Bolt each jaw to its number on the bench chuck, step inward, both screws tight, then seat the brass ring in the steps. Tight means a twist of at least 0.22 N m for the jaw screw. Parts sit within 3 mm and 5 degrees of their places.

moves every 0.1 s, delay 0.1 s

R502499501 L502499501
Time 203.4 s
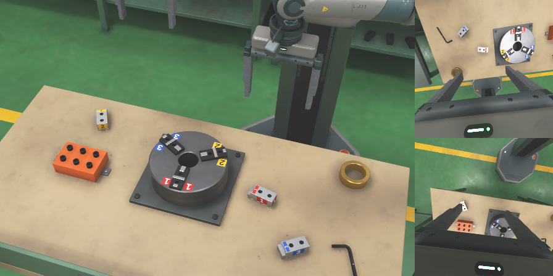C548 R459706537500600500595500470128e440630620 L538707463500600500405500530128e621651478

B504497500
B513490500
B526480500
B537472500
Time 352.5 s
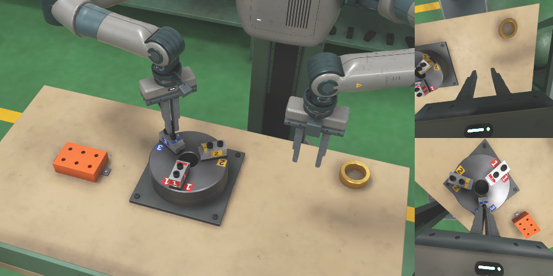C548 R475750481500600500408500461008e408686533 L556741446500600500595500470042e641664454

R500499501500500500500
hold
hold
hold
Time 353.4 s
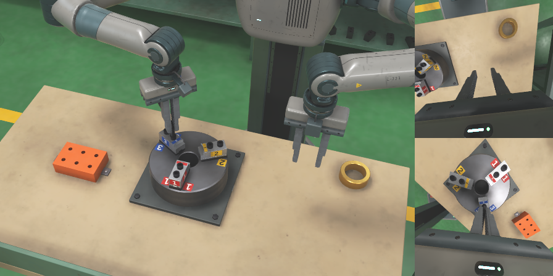C548 R475749481500600500408500460008e407686533 L556741446500600500595500470042e641664454

R500490501500499500500
R500489500
R501491494500498500500
R502494485500496500500
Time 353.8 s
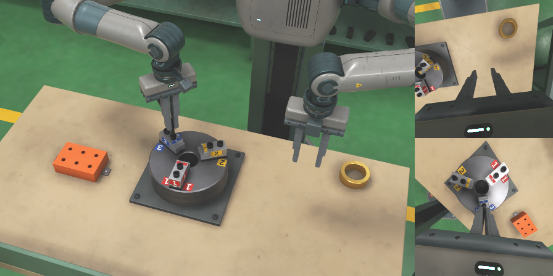C548 R474747481500600500409500458008e408685533 L556741446500600500595500470042e641664454

R504497469500492500500
R505498453500489500500
R507498441500486500500
R508498437500485500500
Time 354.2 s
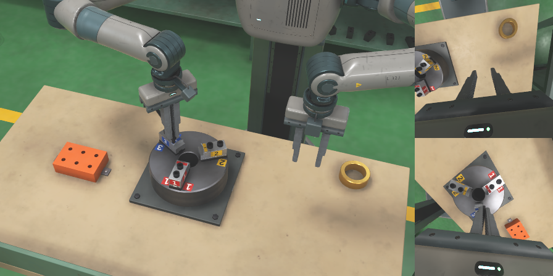C548 R475746470500600500413500450008e411684527 L556741446500600500595500470042e641664454

R507498445499487500500
R505499457499490501500
R502503474498494501500
R501507488
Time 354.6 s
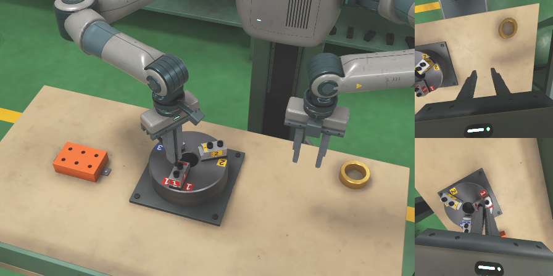C548 R478745452500600501421501438008e421685516 L556741446500600500595500470042e641664454

hold
R500503500
hold
hold
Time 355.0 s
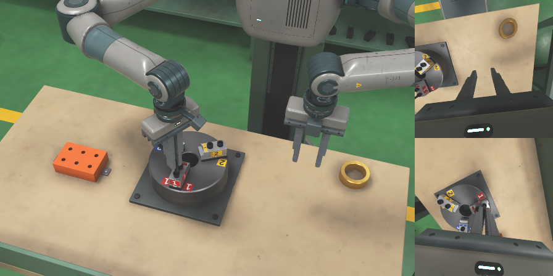C548 R478748450500600500422499437008e422686514 L556741446500600500595500470042e641664454

hold
hold
R500499501
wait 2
R500500501
R500501501
R500502501
R500503501
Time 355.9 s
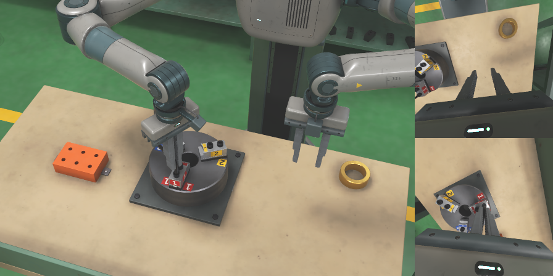C548 R478748449500600500422499437008e422686514 L556741446500600500595500470042e641664454

R500503501
R500502501e502499498
R501501501500502500500
R500501501500504500500
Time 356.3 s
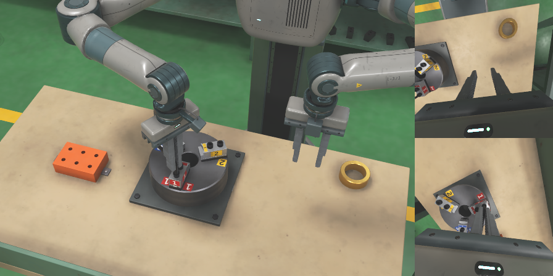C548 R477749450500600500422500437008e422687514 L556741446500600500595500470042e641664454

R501501501500505500500
R501501501500506500500
R501501501500506500500
R501501501500506500500
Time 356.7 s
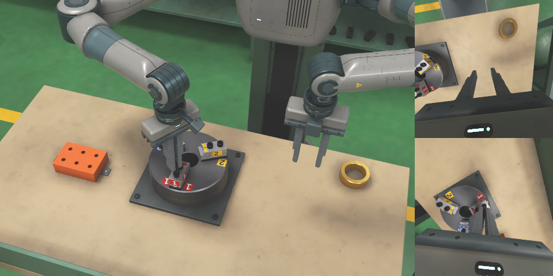C548 R478749450500600500419500442008e422686514 L556741446500600500595500470042e641664454

R500500501500506500500
R500499501500506500500
R500500501500507500500
R501500501500508500500
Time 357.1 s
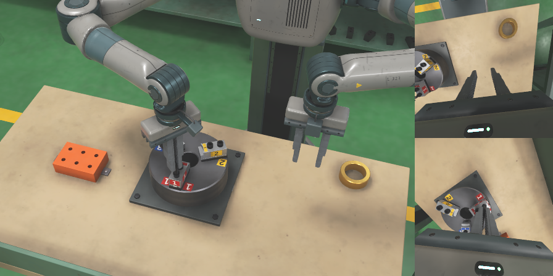C548 R478750450500600500415500448008e422686514 L556741446500600500595500470042e641664454

R501500501500508500500
R501500501499508500500
R501500501499509500500
R501500501499509500500
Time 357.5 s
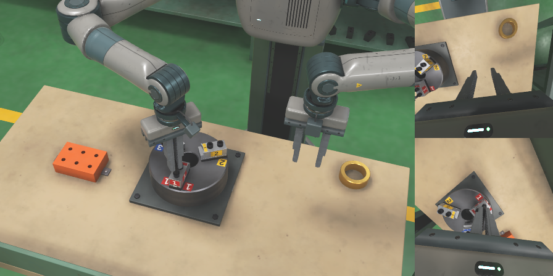C548 R478750450500600500410500455008e422686514 L556741446500600500595500470042e641664454

R501500501500509500500
R501500501500509500500
R501500501500508500500
R501500501500506500500
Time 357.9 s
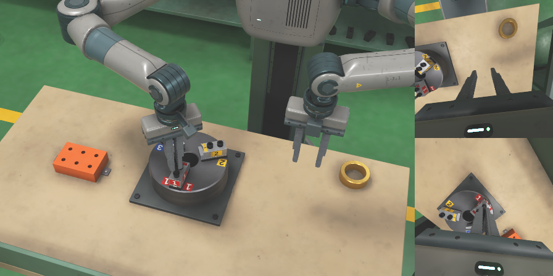C548 R478750450500600500407500464008e422686514 L556741446500600500595500470042e641664454

R501500501500505500500
hold
R500499501500499500500
hold
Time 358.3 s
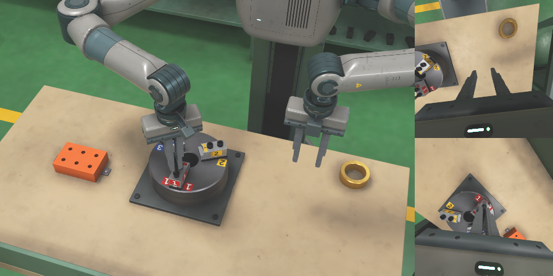C548 R478750450500600500405500468008e422686514 L556741446500600500595500470042e641664454

hold
hold
hold
R500498501499499500500
R500497501499498500500
